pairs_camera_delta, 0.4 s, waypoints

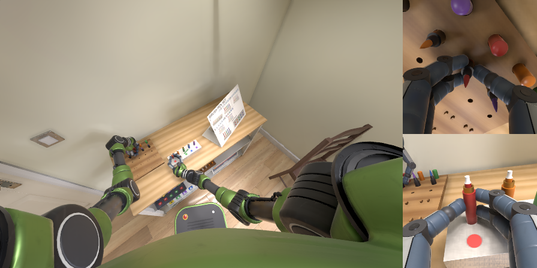R -199 160 936, -53 -65 55, 85 -45 29, 8, tips 0 -12 144, 12 12 146, -12 13 146. L -480 136 990, -2 60 80, 24 -77 59, 4, tips 0 12 144, 12 -10 146, -12 -8 146. Base. Camera 939, 0 -54 -84

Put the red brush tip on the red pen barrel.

R: position x=+0 y=+0 z=+0 grip=-8 thumb thumb_x=+0 thumb_y=+24 thumb_z=-13 index index_x=+0 index_y=-20 index_z=-9 middle middle_x=+0 middle_y=-19 middle_z=-9 | L: position x=+18 y=-27 z=-46 rotation rx=-0.2 ry=+0.1 rz=+0.5 grip=-4 thumb thumb_x=+0 thumb_y=-9 thumb_z=-4 index index_x=+0 index_y=+9 index_z=-4 middle middle_x=+0 middle_y=+7 middle_z=-3 | base forward=+0 left=+0 turn_left=+0.0
